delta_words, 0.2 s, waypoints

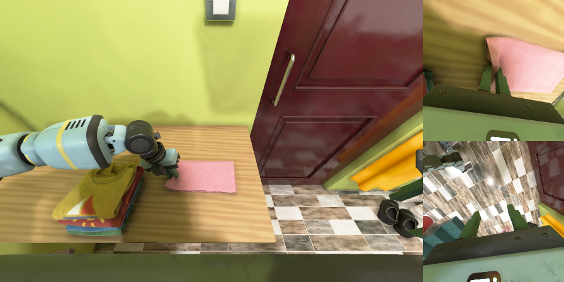R 403 310 83, -1 100 -1, 26 1 97, 60. L -143 475 260, 23 97 0, 97 -23 0, 11. Base. Head 0 48. Camera 492, 0 74 67, 100 0 0

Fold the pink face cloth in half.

R right 0 tipaway 0 L left 2 down 3 tipleft 1 close 4 B500500500 E500499
